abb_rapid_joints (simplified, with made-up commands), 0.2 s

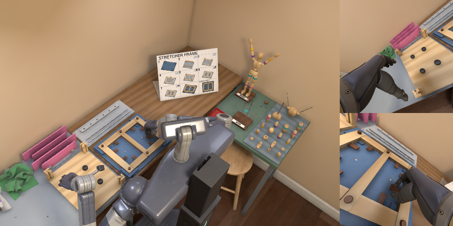R joints 86 65 -103 130 39 -66 51, 393 -225 25, 1 11 -99, 100 0 1, 4, tips 15 34 124, 16 60 125, 7 45 63, -10 42 56, -22 42 51. L joints -100 -66 140 129 76 -112 27, 347 321 203, 0 0 -100, -100 0 0, 96, tips 15 12 123, 21 -106 124, 4 -106 125, -13 -107 122, -28 -104 102. Torso joints 500. Base. Camera -335 658 1571, 37 -54 -76, -76 -64 9
T_ROB_R: MoveAbsJ [86.3,65.2,-103.2,129.5,39.3,-66.0,50.6], v10, fine, tool0;
T_ROB_R: g_MoveTo 3.6;
T_ROB_R: Set_thumb [14.9,33.5,124.2];
T_ROB_R: Set_index [15.9,59.7,125.4];
T_ROB_R: Set_middle [6.9,44.6,62.8];
T_ROB_R: Set_ring [-10.4,42.3,56.2];
T_ROB_R: Set_little [-21.9,41.5,51.3];
T_ROB_L: MoveAbsJ [-99.5,-66.3,139.8,128.9,75.7,-111.8,26.7], v10, fine, tool0;
T_ROB_L: g_MoveTo 96.0;
T_ROB_L: Set_thumb [15.0,12.0,123.1];
T_ROB_L: Set_index [21.1,-105.7,124.2];
T_ROB_L: Set_middle [4.0,-106.2,125.3];
T_ROB_L: Set_ring [-12.5,-106.9,121.5];
T_ROB_L: Set_little [-28.1,-104.4,102.2];
Set_torso [500.3];
Set_base [0.0,0.0,0.0];

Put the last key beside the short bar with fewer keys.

T_ROB_R: MoveAbsJ [86.8,65.6,-102.9,129.2,40.7,-65.5,49.7], v20, fine, tool0;
T_ROB_R: g_MoveTo 0.0;
T_ROB_R: Set_thumb [16.8,51.1,118.4];
T_ROB_R: Set_index [18.8,41.9,118.5];
T_ROB_R: Set_middle [6.9,44.1,63.0];
T_ROB_R: Set_ring [-10.6,42.5,55.8];
T_ROB_R: Set_little [-21.1,40.7,52.0];
